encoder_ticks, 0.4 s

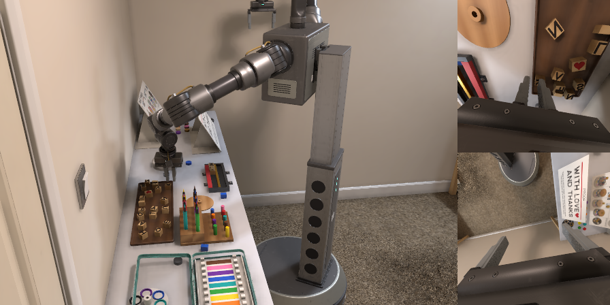R joints 168 45 -130 124 -84 53 -150, 342 -352 1389, 0 0 -100, 84 54 0, 110. L joints 60 57 -92 93 -56 -12 53, 453 391 854, 6 -14 -99, 92 38 0, 18. Torso joints 876. Base. Camera -449 1698 1706, 39 -82 -42, -90 -43 -1
3960,2559,568,3464,1091,2646,346,110,2731,2692,1000,3110,1413,1908,2656,18,876,0,0,2048

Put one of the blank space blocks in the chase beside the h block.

3960,2559,568,3464,1091,2646,346,110,2676,2715,1087,3031,1415,1870,3060,18,876,0,0,2048
